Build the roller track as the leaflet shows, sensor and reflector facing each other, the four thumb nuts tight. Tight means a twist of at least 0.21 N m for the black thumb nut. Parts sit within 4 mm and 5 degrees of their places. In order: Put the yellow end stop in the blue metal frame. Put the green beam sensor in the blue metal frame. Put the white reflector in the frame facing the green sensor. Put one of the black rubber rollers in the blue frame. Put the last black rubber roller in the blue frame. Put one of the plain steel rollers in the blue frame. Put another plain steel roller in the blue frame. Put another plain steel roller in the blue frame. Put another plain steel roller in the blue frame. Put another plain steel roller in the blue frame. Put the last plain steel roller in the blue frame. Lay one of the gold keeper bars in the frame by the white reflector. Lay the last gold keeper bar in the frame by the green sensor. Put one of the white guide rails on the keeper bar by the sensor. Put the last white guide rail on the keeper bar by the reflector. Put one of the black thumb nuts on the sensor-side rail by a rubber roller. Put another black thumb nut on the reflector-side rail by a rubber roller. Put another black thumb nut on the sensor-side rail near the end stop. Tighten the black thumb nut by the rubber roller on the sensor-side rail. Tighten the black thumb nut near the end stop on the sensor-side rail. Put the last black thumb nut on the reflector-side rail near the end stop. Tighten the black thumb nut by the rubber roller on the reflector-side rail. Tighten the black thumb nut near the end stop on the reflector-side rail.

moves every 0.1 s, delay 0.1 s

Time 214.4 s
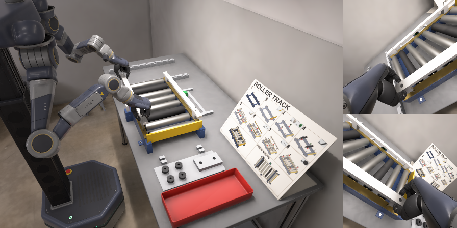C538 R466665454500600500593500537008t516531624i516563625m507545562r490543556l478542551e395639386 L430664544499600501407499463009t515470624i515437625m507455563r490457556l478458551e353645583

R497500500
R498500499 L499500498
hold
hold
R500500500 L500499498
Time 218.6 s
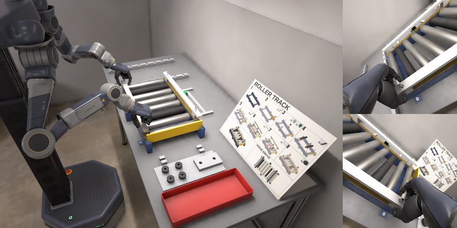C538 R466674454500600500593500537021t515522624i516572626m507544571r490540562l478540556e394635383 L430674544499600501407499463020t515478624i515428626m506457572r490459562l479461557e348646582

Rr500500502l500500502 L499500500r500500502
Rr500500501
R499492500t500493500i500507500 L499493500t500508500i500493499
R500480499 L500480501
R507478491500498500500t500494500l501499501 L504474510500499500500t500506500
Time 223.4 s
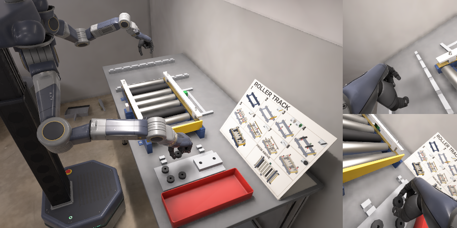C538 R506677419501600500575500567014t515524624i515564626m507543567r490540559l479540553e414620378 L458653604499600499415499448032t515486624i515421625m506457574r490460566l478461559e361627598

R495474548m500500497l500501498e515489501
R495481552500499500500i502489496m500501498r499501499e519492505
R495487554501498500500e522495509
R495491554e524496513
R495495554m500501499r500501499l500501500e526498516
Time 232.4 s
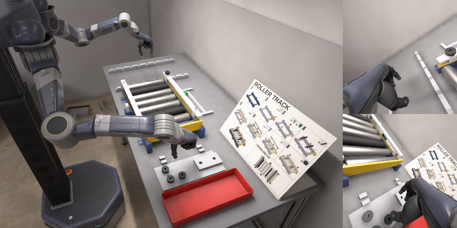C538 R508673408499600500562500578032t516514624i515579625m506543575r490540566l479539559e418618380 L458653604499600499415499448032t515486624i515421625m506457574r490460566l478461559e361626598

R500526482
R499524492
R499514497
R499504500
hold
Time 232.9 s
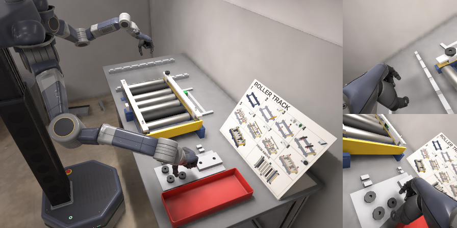C538 R509686399499600500561500579032t516514624i515579625m506543575r490540566l479539559e421622383 L458653604499600499415499448032t515486624i515421625m506457574r490460566l478461559e361627598

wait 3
R499499501
hold
R499499501
hold
hold
R500507501t499505500i500495500
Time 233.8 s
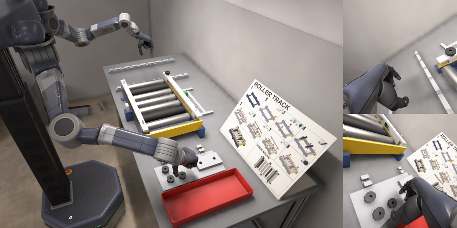C538 R509686399499600500562500579032t516514624i515579625m506543575r490540566l479539559e421622383 L458653604499600499415499448032t515486624i515421625m506457574r490460566l478461559e361627598

R500514502
R500517502t500505500i500495500
R500516501499500499500t500504500i500496500
R499514500t500504500i500496500
R498511500t500504500i500496500
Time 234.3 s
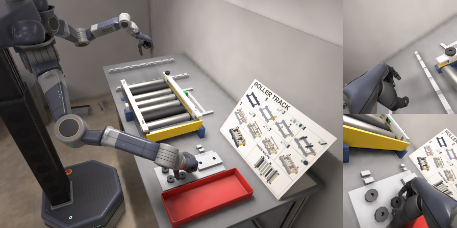C538 R510693400500600499562501579023t515520624i515573625m506543574r490540566l479539559e422625386 L458653604499600499415499448032t515486624i515421625m506457574r490460566l478461559e361627598

R498506500t500504500i500496500
Rt500504500i500496500
Rt500505500i500496500
Rt500505500i500496500
Rt500501500i500499500
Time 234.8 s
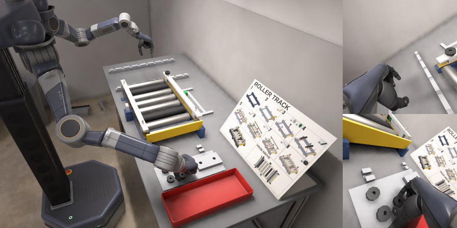C538 R510696399500600499562500579014t515526625i515568626m506543574r490540566l479539559e422626387 L458653604499600499415499448032t515486624i515421625m506457574r490460566l478461559e361627598

Rt500504499i500495499m500500499r500500499
R499497500t501509498i501491498m500500497r500500497l500501498
R499485502t501511497i501488497l501500497e498492493
R497470504i501489497m500500497r500500497l501501497
R492460512t501512497i502488497m500500497r500500497l501501498
R487457521501499500500i502488497m500500497r500500497l500500498
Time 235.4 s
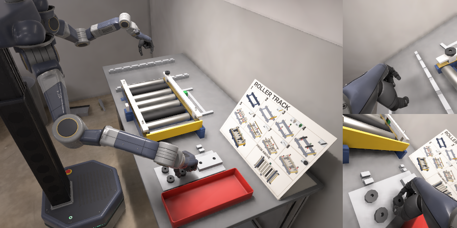C538 R509687401500600499562501579013t515527624i515567625m506543571r490540563l479540556e419623382 L458653604499600499415499448032t515486624i515421625m506457574r490460566l478461559e361627598

R483461531m500500497r500500497l500500498e485491487
R480468537500498500500m500500497r500500497l500500498e486492489
R478475542500497501500e488496493
R476479544m500500497r500501497l500501498e491498495
R475483545501498500500e493499497
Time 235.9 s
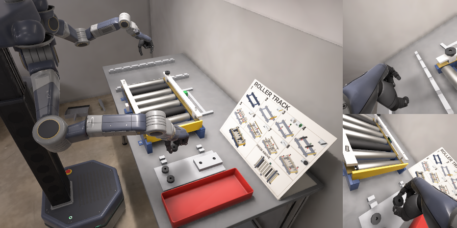C538 R500671417500600499559501580013t515527624i516567625m506543566r490540559l479540553e412620377 L458653604499600499415499448032t515486624i515421625m506457574r490460566l478461559e361627598

R475487546501497500500e496500499
R475489546500497500500m500501498r500501499l500501499e500501500
R475491547500497500500e504501502
R475493547e506502503
R474495547501498500500m500501500r499501499e510502505
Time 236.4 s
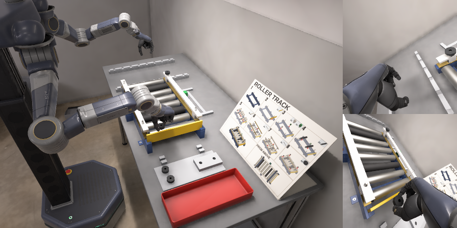C538 R486664442500600499556501583013t515527624i516567625m506544563r490542556l478542551e410620376 L458653604499600499415499448032t515486624i515421625m506457574r490460566l478461559e361627598

R474496547501497501500
R474496547500497500500
R474497547500497500500
R474498547
R474498547501498500500e524506519
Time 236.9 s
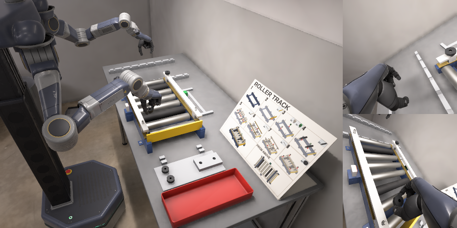C538 R472662467500600499552501586014t515527624i516567625m506545563r490542556l478542551e417622381 L458653604499600499415499448032t515486624i515421625m506457574r490460566l478461559e361627598

R474498548501497500500e528505523
R475498547500497500500
R474498547500497500500
R474498547
R474498547500498499500
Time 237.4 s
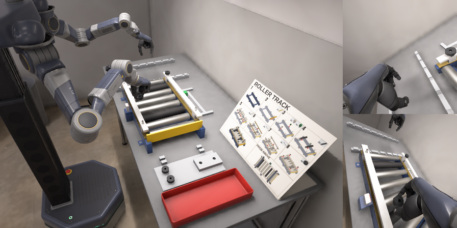C538 R458661493500600500547501588014t515527624i516567625m506545563r490542556l478542551e431626395 L458653604499600499415499448032t515486624i515421625m506457574r490460566l478461559e361627598

R474498547500497499500e527504544
R475498546501497500500e524501546
R475498546501498500500e520501549
R474498546500498500500e517501552
R475498544500498500500e513499550
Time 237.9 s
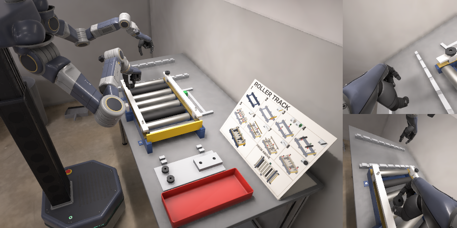C538 R444661519500600500544500590014t515527624i516567625m506545563r490542556l478542551e445628419 L458653604499600499415499448032t515486624i515421625m506457574r490460566l478461559e361627598

R477498541501498500500e508497546
R480499535501498500500
R483501529501498499500
R488506520
R493510512501499500500
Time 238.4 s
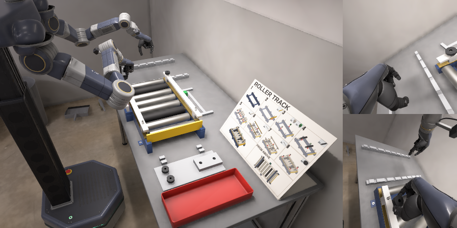C538 R432661541500600499540500592014t515527624i516567625m506545563r490542556l478542551e448628445 L458653605499600499415499448032t515486624i515421625m506457574r490460566l478461559e361627598

R496508505
hold
hold
hold
hold
hold
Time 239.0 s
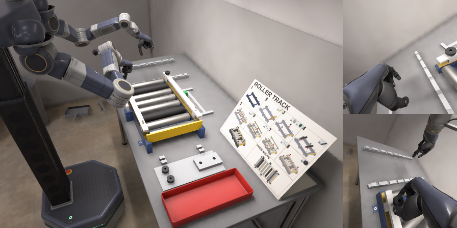C538 R431664543500600500539500592014t515527624i516567625m506545563r490542556l478542551e447629446 L458653605499600499415499448032t515486624i515421625m506457574r490460566l478461559e361627598

R500500498
R500500497
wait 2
R499499499
hold
R499501498
R498503498
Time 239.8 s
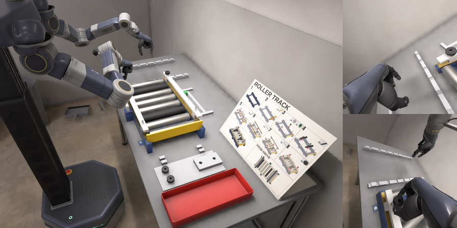C538 R431664543500600500539500592014t515527624i516567625m506545563r490542556l478542551e447629446 L458653605499600499415499448032t515486624i515421625m506457574r490460566l478461559e361627598

R498504498
R499505498
R500505498
R500505499
R499505499
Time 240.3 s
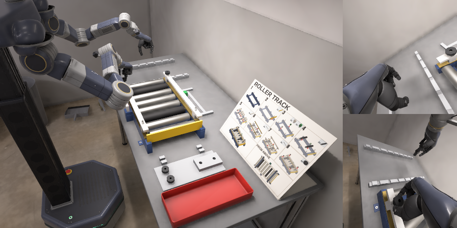C538 R430666543500600500539500592014t515527624i516567625m506545563r490542556l478542551e446630445 L458653605499600499415499448032t515486624i515421625m506457574r490460566l478461559e361627598

R499504499
R499502499
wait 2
Rt501509498i501491498
Rt500503499i500497499
R499498499t500499500i500501500
Rt500498500i500502500
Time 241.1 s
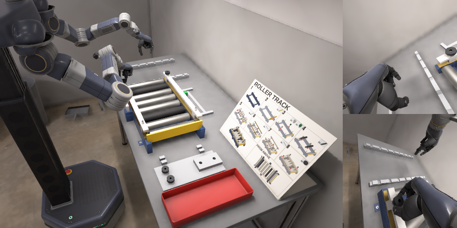C538 R430668543500600500539500592014t515527624i516567625m506545563r490542556l478542551e445631445 L458653605499600499415499448032t515486624i515421625m506457574r490460566l478461559e361627598

Rt500497500i500503500
Rt500496500i500504500
Rt500490500i500510500m500499505r500500503l501498502
Rm500500506r500499504l500499503
Rm500500506r500498507l501498506
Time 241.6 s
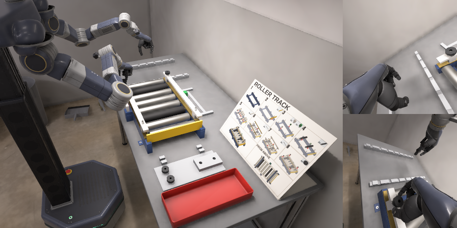C538 R430668543500600500539500592024t515520624i515574625m506545564r490542557l478541552e445631445 L458653605499600499415499448032t515486624i515421625m506457574r490460566l478461559e361627598

Rm500500506r500500504
R500498498m500499505r500500503l500500502
R502487494r500500502l500500502e507491498
R505477487r500500502e509488493
R512482471m500500501r500500502
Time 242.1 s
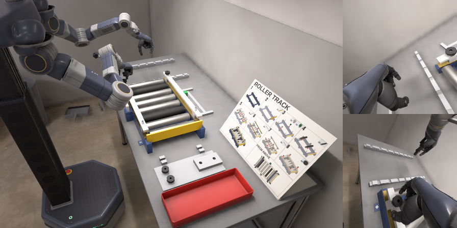C538 R431664541500600500539500592032t515515624i515579625m506544574r490541564l478539558e448628443 L458653605499600499415499448032t515486624i515421625m506457574r490460566l478461559e361627598

R517492456499499500500l501500501
R520498448r500499501e492502445
R521499448500499500500e488499443
R521500449e484496444
R521500449499499500500
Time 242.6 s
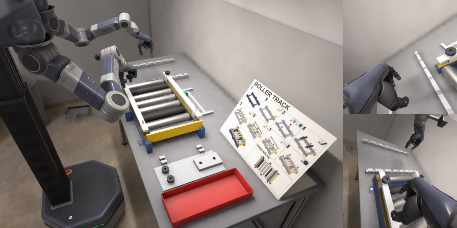C538 R441661520500600500539500592032t515514624i515579625m506544574r490540566l479539559e445629421 L458653604499600499415499448032t515486624i515421625m506457574r490460566l478461559e361627598

R521500449499499501500
R521500449500499501500
R522500448500499500500e470487455
R521500448
R521500449499499500500
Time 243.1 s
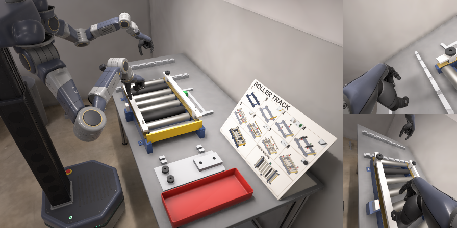C538 R453661493500600500537500593032t515514624i515579625m506544574r490540566l479539559e431625393 L458653604499600499415499448032t515486624i515421625m506457574r490460566l478461559e361627598

R521500449
R522499449500499500500
R521499449500499500500
R521500449e479490485
R521500449499499500500
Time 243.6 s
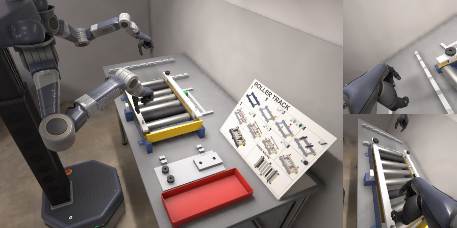C538 R465661465500600500535500593032t515514624i515579625m506544574r490540566l479539559e414619378 L458653604499600499415499448032t515486624i515421625m506457574r490460566l478461559e361627598

R522500449
R521500450500499500500
R521501449500499500500e494495496
R521502449e499493497
R520504450499499500500e503495499
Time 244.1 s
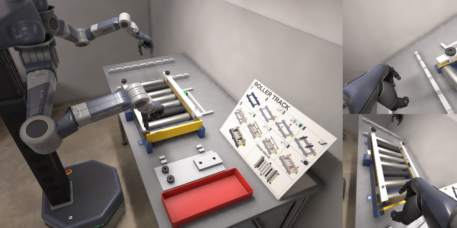C538 R478661438500600500534500594032t515514624i515579625m506544574r490540566l479539559e406617373 L458653604499600499415499448032t515486624i515421625m506457574r490460566l478461559e361627598

R520506451499498500500e507495500
R521509451e511496502
R520512451e513497503
R519517454500499499500e516501506
R517523457e519502508
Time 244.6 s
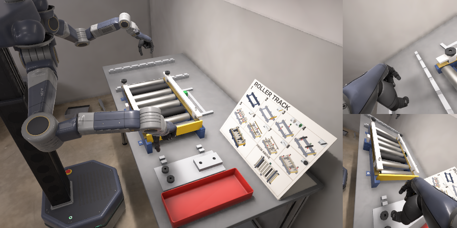C538 R490666411499600500532500595032t515514624i515579625m506544574r490540566l479539559e410614374 L458653604499600499415499448032t515486624i515421625m506457574r490460566l478461559e361627598

R513529466e520502509
R509532476499500500500
R505532487
R501528495
R499516499
